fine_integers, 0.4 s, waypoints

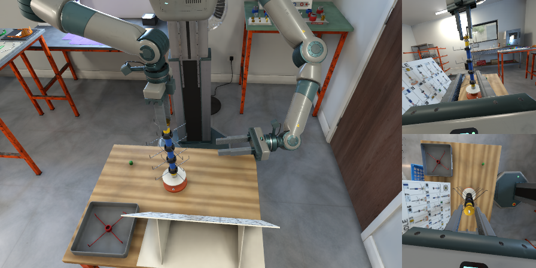R 604 -48 344, 0 0 -100, -99 17 0, 38. L 591 137 204, 10 -99 0, -99 -10 0, 44. Base. Camera 1226 86 898, -71 -2 -70, 0 100 -3
60394,-4754,34389,20212,-24040,0,3825,59091,13661,20431,12845,-11578,12801,4381,0,0,0

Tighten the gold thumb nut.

60397,-4819,34402,21679,-22715,-8,25,59091,13669,20420,12850,-11584,12798,4381,3,1,-1
